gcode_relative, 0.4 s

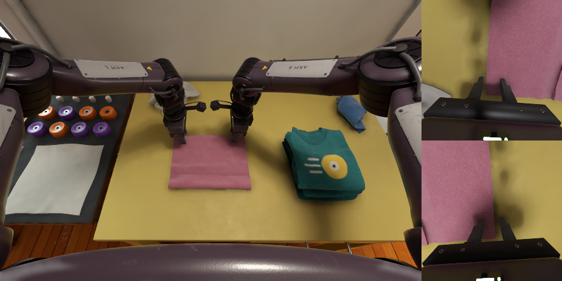R 565 -86 799, 0 9 -100, 100 0 0, 36. L 558 102 799, 0 -9 -100, -100 0 0, 36. Base. Head 0 56. Camera 128 0 1417, 55 0 -83, 0 -100 0

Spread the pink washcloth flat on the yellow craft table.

T1 G91 G1 X-0.5 Y1.0 Z-3.6
T2 G91 G1 X0.2 Y0.0 Z-1.9
